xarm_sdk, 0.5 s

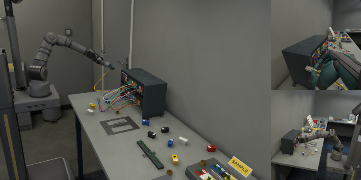R 616 5 235, 76 1 -65, 3 -100 3, 2, tips 14 28 91, 15 47 92, 6 37 53. Base. Camera -10 -1533 706, 44 82 -36, 89 -46 5
arm.set_servo_cartesian([616.1, 5.1, 235.3, 177.4, -49.5, 3.9])
arm.set_gripper_position(21)
arm.move_thumb(14.4, 27.6, 90.5)
arm.move_index(15.5, 47.0, 92.1)
arm.move_middle(5.7, 37.4, 52.8)
base.move(0.0, 0.0, 0.0)

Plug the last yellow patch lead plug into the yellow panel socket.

arm.set_servo_cartesian([579.7, -110.4, 211.3, 175.9, -65.5, -14.5])
arm.set_gripper_position(0)
arm.move_thumb(16.4, 43.7, 81.4)
arm.move_index(18.8, 31.9, 81.1)
arm.move_middle(5.7, 37.5, 52.7)
